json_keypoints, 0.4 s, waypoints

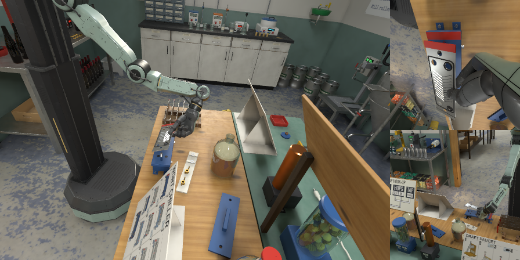R 606 -121 137, -39 -91 -12, 12 8 -99, 0, tips 25 50 148, 22 66 150, 8 54 75, -14 52 67. Base. Camera 870 -845 757, -16 78 -61, 96 27 9
{"arm": {"points": [652.4, -11.7, 151.6, 604.4, -122.0, 147.2, 606.7, -120.4, 127.4], "thumb": [24.5, 50.0, 147.7], "index": [22.0, 65.6, 149.7], "middle": [8.3, 54.0, 75.3], "ring": [-13.6, 52.2, 67.2]}, "base": [0.0, 0.0, 0.000]}

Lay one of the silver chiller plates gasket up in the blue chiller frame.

{"arm": {"points": [651.6, -11.9, 149.4, 604.3, -122.5, 142.5, 605.7, -120.0, 122.7], "thumb": [24.5, 79.0, 133.7], "index": [27.7, 37.8, 135.8], "middle": [8.2, 53.6, 76.0], "ring": [-13.6, 52.3, 67.2]}}
